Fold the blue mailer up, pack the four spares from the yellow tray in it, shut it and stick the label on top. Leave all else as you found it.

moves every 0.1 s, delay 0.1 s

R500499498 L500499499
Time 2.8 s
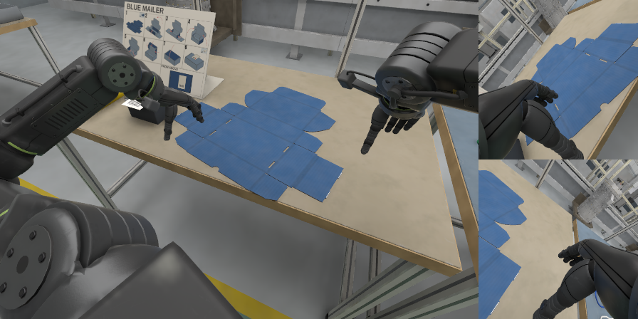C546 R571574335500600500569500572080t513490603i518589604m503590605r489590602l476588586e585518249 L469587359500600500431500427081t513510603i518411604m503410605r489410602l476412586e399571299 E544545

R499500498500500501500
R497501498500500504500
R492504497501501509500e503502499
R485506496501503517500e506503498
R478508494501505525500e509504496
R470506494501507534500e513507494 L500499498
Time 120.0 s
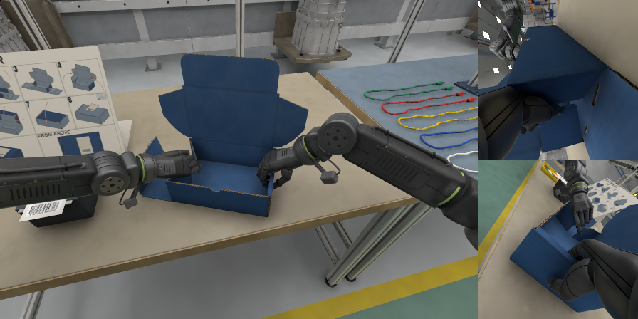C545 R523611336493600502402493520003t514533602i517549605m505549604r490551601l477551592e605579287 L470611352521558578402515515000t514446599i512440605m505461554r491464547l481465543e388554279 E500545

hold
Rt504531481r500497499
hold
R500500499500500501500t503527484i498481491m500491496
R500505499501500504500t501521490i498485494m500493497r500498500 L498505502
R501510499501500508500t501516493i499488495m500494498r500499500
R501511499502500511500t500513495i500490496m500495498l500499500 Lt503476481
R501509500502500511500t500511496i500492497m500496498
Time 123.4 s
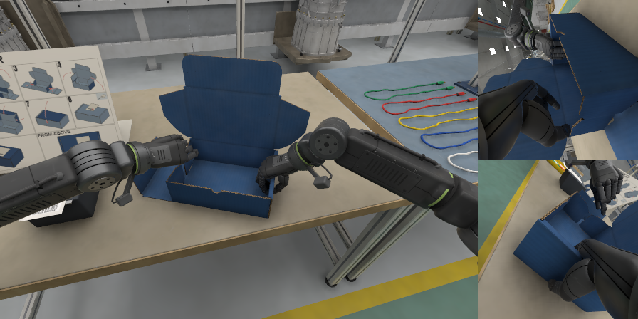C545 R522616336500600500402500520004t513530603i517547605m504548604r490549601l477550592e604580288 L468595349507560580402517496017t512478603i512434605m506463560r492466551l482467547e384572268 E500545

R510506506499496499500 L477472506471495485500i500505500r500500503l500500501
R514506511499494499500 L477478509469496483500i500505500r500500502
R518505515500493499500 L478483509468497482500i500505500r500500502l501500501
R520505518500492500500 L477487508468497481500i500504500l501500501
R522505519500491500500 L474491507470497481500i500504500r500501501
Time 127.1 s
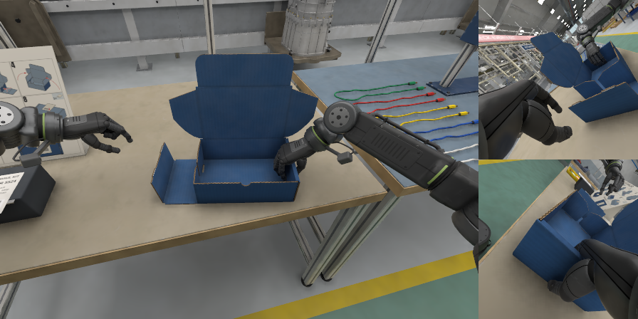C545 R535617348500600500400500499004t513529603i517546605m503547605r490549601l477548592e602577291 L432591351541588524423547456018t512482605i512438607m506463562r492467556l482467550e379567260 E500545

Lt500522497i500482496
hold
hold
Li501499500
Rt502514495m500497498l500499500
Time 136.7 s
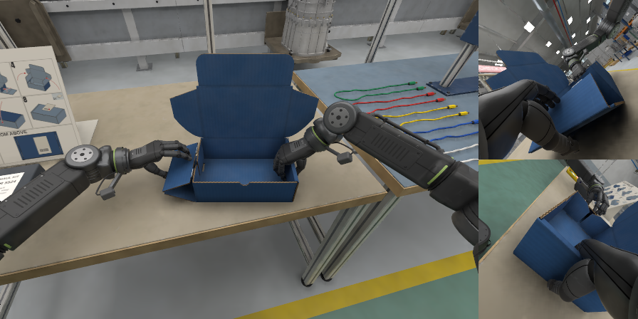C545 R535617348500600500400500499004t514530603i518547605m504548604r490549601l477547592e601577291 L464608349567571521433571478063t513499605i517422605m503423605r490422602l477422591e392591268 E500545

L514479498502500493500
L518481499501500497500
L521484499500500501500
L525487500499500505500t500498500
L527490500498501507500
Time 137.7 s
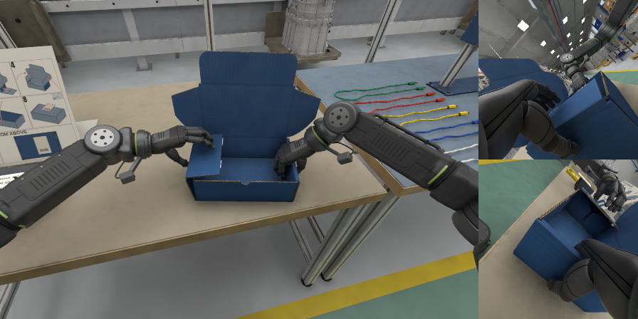C545 R535617348500600500400500499004t514530603i518547605m504547604r490549601l477547592e602577291 L480598348563576517427566481065t512501604i517422605m503423605r490422602l477422591e395585277 E500545

L511505496496518526500t502496501
L509506496498517524500
L507506497499514520500
L504504498500509514500t501494501
Rt501515495m500498500 Lt501493501
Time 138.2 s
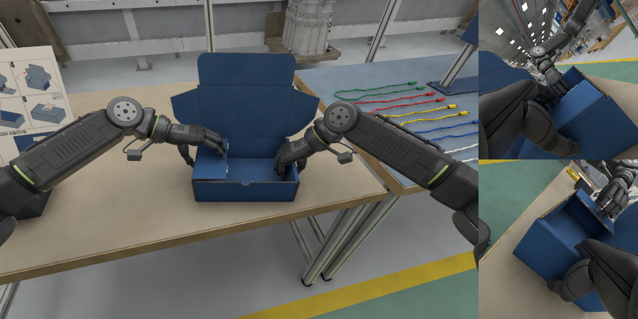C545 R535616348500600500400500499004t514530603i518547605m504547604r490549601l477547592e601576291 L483601347539592501408539497066t513501604i517422605m503423605r490422602l477422591e402577289 E500545

L501500498
Lt501493500
Lt500493500
Lt500493500
Lt500493501
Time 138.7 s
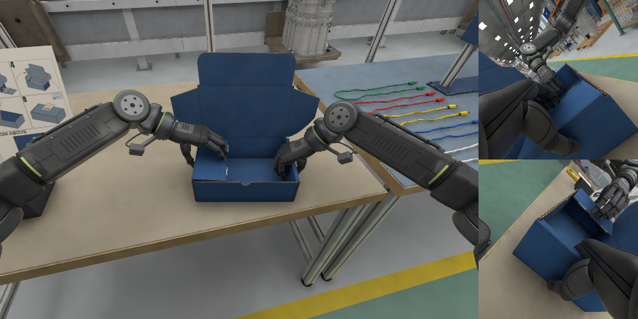C545 R535616348500600500400500499005t513530603i518547605m504548605r490549601l477547592e602576291 L483601347532595500405532501065t513500604i517422605m503423605r490422602l477422591e404575291 E500545

R500501499 L500501499500500500500t500497500i500505500m500505500r500505500l500505501
L500503499500500502500t500498500
L499505499500500505500i500505500m500505500r500505500l500505501
L499506499500500507500i500505500m500505500r500505500l499502499
L498507500500500508500i500505500m500505500r500505500
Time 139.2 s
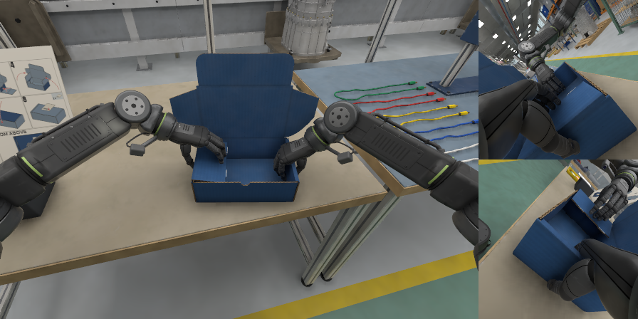C545 R535616348500600500400500499004t513530603i518547605m504548605r490549601l477547592e601576291 L483603347529596500404529501060t513500604i517428605m503427605r490428602l478430593e404575291 E500545

L498507500500500509500i500505500m500505500r500505500
L497508500500500510500i500505500m500505500r500505500l500503499
L497508500500500510500i500505500m500505500r500505500l500505500
L497508499500500510500i500505500m500499500r500505500l500506500
L497508500500500510500i500505500r500505500l500506500
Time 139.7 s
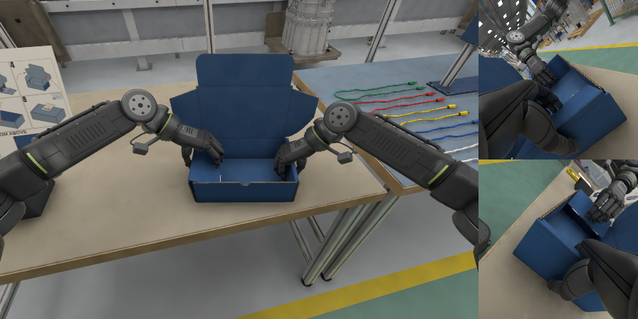C545 R535616348500600500400500499004t513530603i518547605m504548605r490549601l477547592e601576291 L482606347517599500401517501051t513499604i517435605m503435605r490436602l477434591e405573292 E500545

L497508499500500510500t500490501m500502500r500504500
L496509500500500510500t500489500r500501500e505493505
L496510500500500510500e505492505
L496509500501500510500t500494499i500507499m500505499r500502500l500503500
Rt501514494m500496498 L497508500501500510500t500495500i500509499m500506500r500501500l500504500
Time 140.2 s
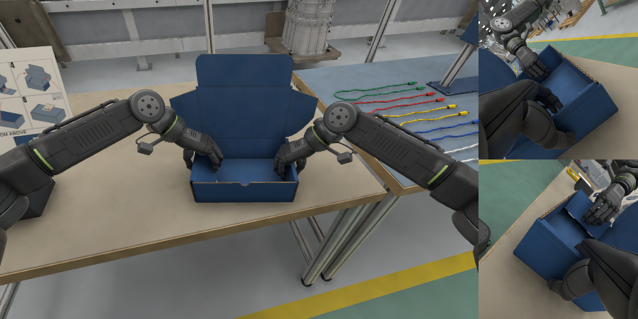C545 R535617348500600500400500499004t513530603i518547605m504548605r490549601l477548592e601577291 L480609347504600499400504501040t513488604i517437606m503436605r490438602l477439591e406571294 E500545

L497507500500500509500t500495500i500507499m500506500r500501500l500505500
L497507500500500509500t500495500i500506499m500505500r500501500l500504500
L497507499500500509500t500495499i500506499m500505499l500504500
L497507499500500508500t500495499i500506499l500504500
L497507499500500507500r500501500
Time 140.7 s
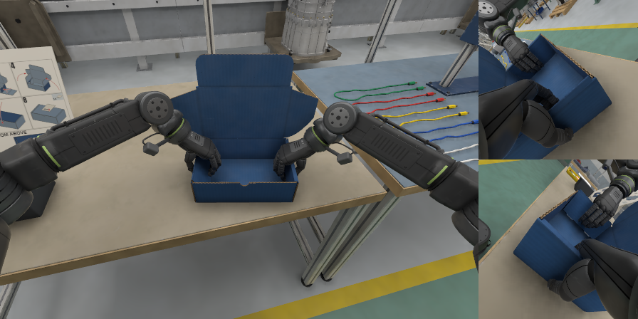C545 R535617348500600500400500499004t513530603i518547605m504548605r490549601l477548592e601577291 L479612347492600500400492501026t513482604i517443605m503443605r490440602l477446591e408569296 E500545

L496506500500500505500
L496506500t500497500i500505499m500503500r500501500
L495504500500500499500r500501500
L495503499500500496500
L494502499500500494500t500497500i500504500r500501500
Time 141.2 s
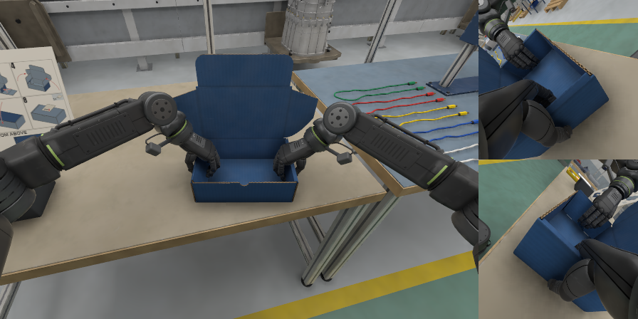C545 R535617348500600500400500499004t513531603i518547605m504548605r490549601l477548592e601577291 L478613347488599500401488501022t513479604i518445604m503445604r490442602l477448591e409568297 E500545

L494502499500500493500t500496499i500505499r500501500
L495502499500500492500t500495499i500506499r500502500
L495502500500500491500i500507498m500503499
L496502500500500491500t500495499i500508498m500504499r500502500
L496502500500500490500t500495499i499509498
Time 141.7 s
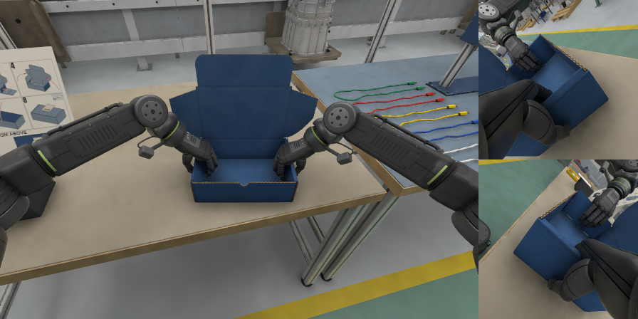C545 R535617348500600500400500499004t513531603i518548606m504548605r490549601l477548592e601577291 L477613347498600500400498501019t513476603i518445605m503444605r490444602l477448591e407570295 E500545

L496502499500500492500t501490497i499513497m500508498r500502499l500502500
Lt501489497m500509498r500502499l500504500
Lt501488497i500514497m500509498l501501500
Lt501488497i500514496l501502500
Lt501487496m501508497r500501500l501502499
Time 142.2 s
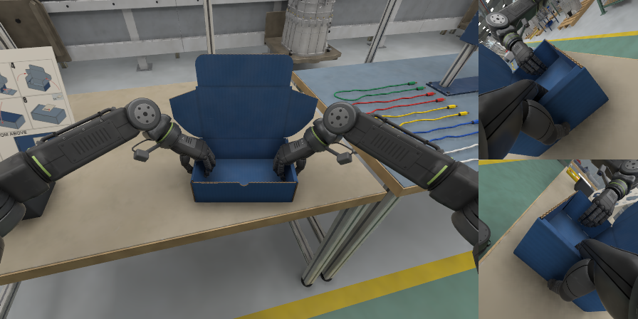C545 R535617348500600500400500499004t513531603i518548606m504548605r490549601l477548592e601577291 L477613347506600500400506501014t513473603i518447606m503447605r490446601l477449592e405573293 E500545

L499501499t501487496i499514495
Lt501486495m501508497r500501500
L499500499t502482494i498518494m500511496r500501500l500501500
L498499498500499499500t502481493i498518493
L498497497t502480492i499518493m500511496r500502500
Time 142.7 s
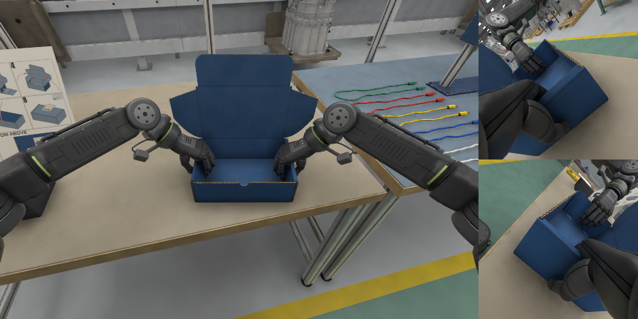C545 R535617348500600500400500499004t513531603i518548606m504548605r490549601l477548592e601577291 L477613347506600500400506501011t513472603i517449606m503448606r490447601l477449591e405573293 E500545

Ri499490496l499498499 L498496498
L499495498t503479491i500519492m501512495r500502500l500502500
Lt503478491i499520492r500502499
L499496499
Lt504476489i503520491m501512494r500503499l501504499
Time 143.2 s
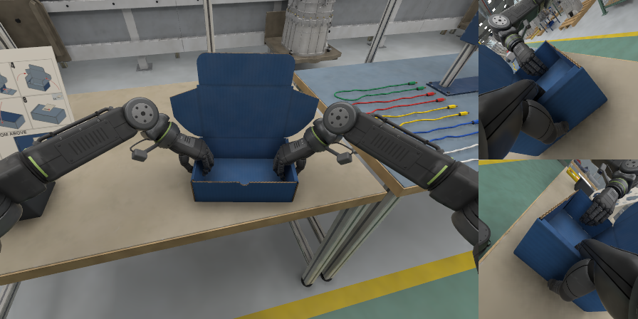C545 R535617348500600500400500499004t513531603i518548605m504548605r490549601l476547591e601577291 L477612347507600500400507500009t512472603i514450605m503449606r490448601l476450592e404572292 E500545

hold
Lt505475488i503521490r500502500
Lt505474487i503521490m500512493
Rt501513495l501498500
Lt505473486i501522489m500513493r500503499
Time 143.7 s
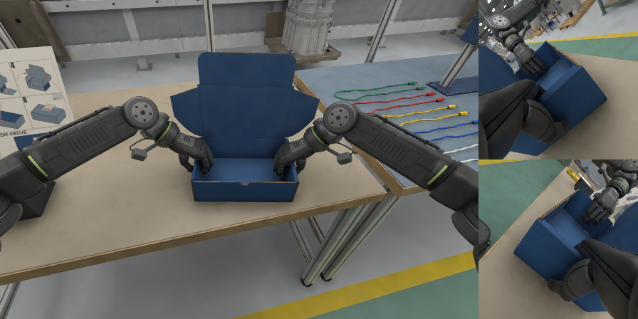C545 R535617348500600500400500499004t513531603i518547605m504548605r490549601l476547591e601577291 L477612347507600500400507501007t513470602i516451605m503450605r490449601l476451592e404572292 E500545

hold
L499501499500499498500t504477489i500520490m501511494
L499505499500499494500t503483493i500516493m501509495r500501500
L498507499500499490500t502487496i499514494m501508496l500503499
L498506499500500488500t502490497i499512495
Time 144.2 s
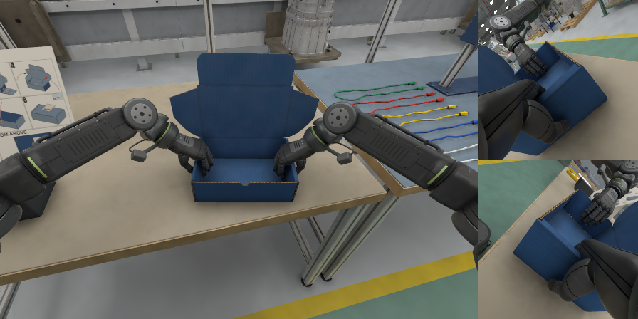C545 R535617348500600500400500499004t513530603i518547605m504548605r490549601l477547592e601577291 L476613347509600500400509500007t513471602i517451605m503451605r489450601l477451592e404573292 E500545

L498505500500500489500t502492498i500511496m501507497l500502500
L498507499t502493498i500510496m501506497r500500501
L499510499500499496500t501494499i500509497
L499513499500499499500t501495499i500508497m500505498l500503499
L500515499500499502500t501496499m500504498r500502499e501501501
